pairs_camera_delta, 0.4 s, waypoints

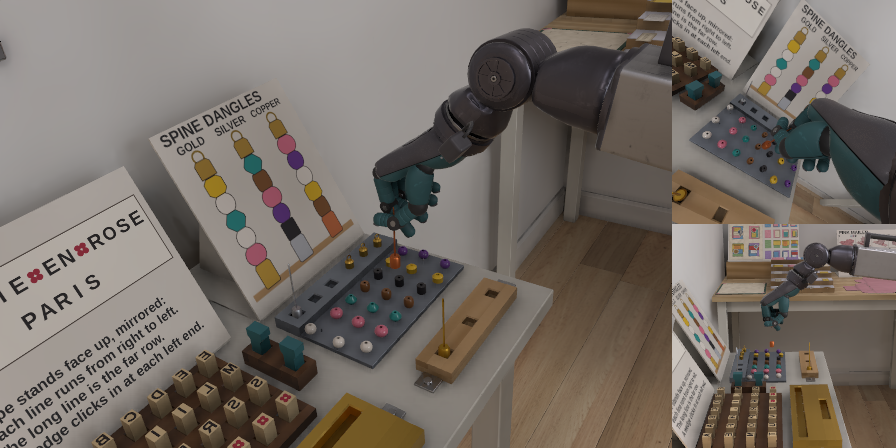R 83 8 740, 6 88 47, -80 -24 55, 0, tips 37 70 96, 20 40 112, 6 31 96, -8 27 80, -18 28 68. Base. Camera 1300, -11 -85 -51

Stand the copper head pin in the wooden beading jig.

position x=+93 y=-3 z=-12 rotation rx=+2.6 ry=+1.1 rz=-2.4 grip=+1 thumb thumb_x=+0 thumb_y=+0 thumb_z=-1 index index_x=+0 index_y=+0 index_z=+0 middle middle_x=+0 middle_y=+0 middle_z=+0 ring ring_x=+0 ring_y=+0 ring_z=+0 little little_x=+0 little_y=+0 little_z=+0 | base forward=+0 left=+0 turn_left=+0.0
